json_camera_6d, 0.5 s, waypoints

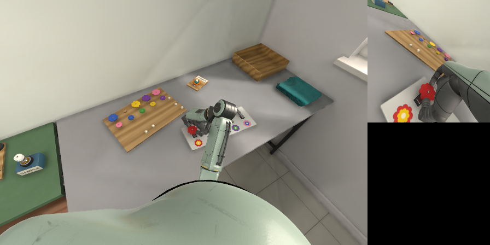R 47 37 853, -4 61 79, -73 -55 39, 26, tips 22 25 130, 23 85 131, 8 54 76, -13 51 67. Base. Head 24 54. Camera 740, 0 -59 -81
{"arm": {"position": [0.047, 0.037, 0.853], "rotation": [-0.678, 0.564, -0.472, -0.734, -0.553, 0.394], "gripper": 0.026, "thumb": [0.022, 0.025, 0.130], "index": [0.023, 0.085, 0.131], "middle": [0.008, 0.054, 0.076], "ring": [-0.013, 0.051, 0.067]}, "base": [0.000, 0.000, 0.000], "head": [0.420, 0.944]}

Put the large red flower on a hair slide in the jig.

{"arm": {"position": [0.047, 0.040, 0.857], "rotation": [-0.678, 0.564, -0.472, -0.734, -0.553, 0.394], "gripper": 0.027, "thumb": [0.022, 0.024, 0.130], "index": [0.023, 0.086, 0.131], "middle": [0.008, 0.054, 0.076], "ring": [-0.013, 0.051, 0.067]}, "base": [0.000, 0.000, 0.000], "head": [0.419, 0.944]}
